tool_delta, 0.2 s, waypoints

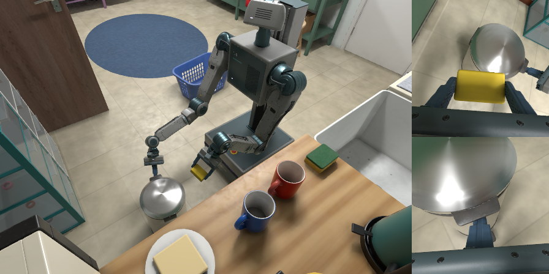R -297 1200 762, 8 73 -67, -99 0 -12, 0. L -28 996 662, -50 83 -25, -73 -24 64, 79. Camera 1548, 0 74 67, 100 0 0

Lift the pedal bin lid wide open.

R517500484500500500500 L500500500500500500490
